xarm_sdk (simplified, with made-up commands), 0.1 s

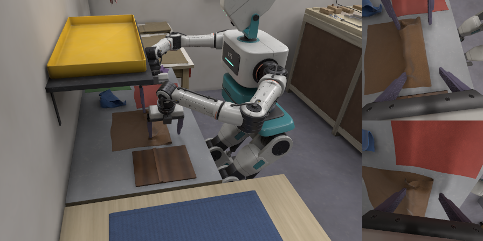R 502 18 35, 0 35 -94, -100 2 1, 110. L 499 212 34, -1 -34 -94, -100 2 0, 110. Base. Camera 657 1172 756, -19 -80 -56, -97 22 1
right.set_servo_cartesian([501.9, 17.7, 34.9, 179.7, 20.2, -91.2])
right.set_gripper_position(733)
left.set_servo_cartesian([498.5, 211.6, 33.8, 179.9, -20.1, -91.0])
left.set_gripper_position(727)
base.move(0.0, 0.0, 0.0)

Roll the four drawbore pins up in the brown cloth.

right.set_servo_cartesian([503.0, 18.4, 34.9, 179.9, 20.2, -91.2])
left.set_servo_cartesian([500.7, 211.9, 34.0, 180.0, -20.1, -91.0])
